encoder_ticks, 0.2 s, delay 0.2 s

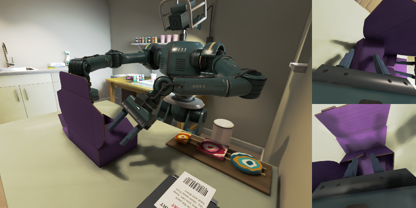R joints 86 6 -92 41 89 -85 -55, 616 -82 72, 1 1 -100, -100 0 -1, 38. L joints 73 44 -80 92 60 -46 -117, 623 156 95, 62 -34 -71, 0 -90 43, 58. Torso joints 405. Base. Camera 864 506 342, -73 -60 -32, -65 76 4
3029,2112,1006,2509,3063,1080,1420,38,2876,2549,1139,3090,2730,1520,715,58,405,0,0,2048

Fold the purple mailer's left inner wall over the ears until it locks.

3013,2098,1003,2475,3063,1088,1398,40,2903,2438,1086,3036,2622,1409,751,58,404,0,0,2048
